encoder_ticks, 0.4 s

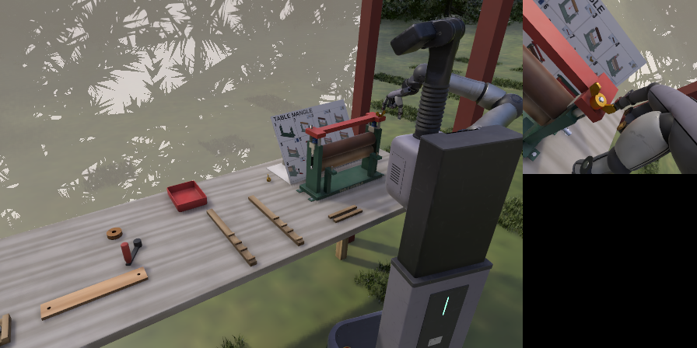R joints 130 69 79 120 -87 -74 38, 452 -164 294, 2 2 -100, 97 26 3, 47, tips 13 0 105, 12 82 105, 6 36 62, -8 34 55. Torso joints 708. Base. Camera -744 688 771, 85 -22 -47, -26 -96 -3
3529,2837,2945,3416,1057,1201,2483,47,13,0,105,12,82,105,6,36,62,-8,34,55,708,0,0,2048

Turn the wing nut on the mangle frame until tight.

3537,2849,2947,3434,1060,1193,2490,44,13,0,105,12,75,106,6,36,63,-8,34,55,708,0,0,2048
